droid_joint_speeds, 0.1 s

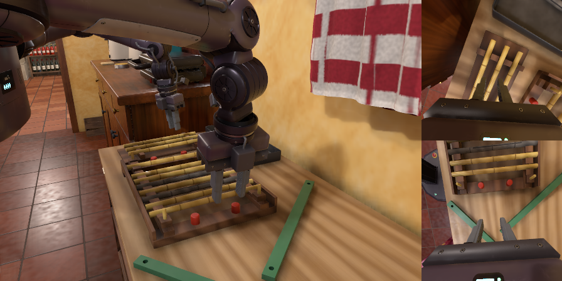R joints 110 49 -116 88 -73 23 30, 528 -259 144, -3 19 -98, 99 17 1, 37. L joints 110 61 -126 94 -66 4 -28, 510 374 79, 11 1 -99, 49 -87 4, 25. Torso joints 627. Base. Camera 385 -742 430, 21 91 -35, 97 -24 -3

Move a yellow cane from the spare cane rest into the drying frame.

[-0.02, -0.01, -0.01, -0.01, 0.02, -0.01, 0.00, 0.66, -0.03, 0.26, 0.05, 0.14, -0.29, 0.04, -0.87, 0.77, 0.009, 0.000, 0.000, 0.00]
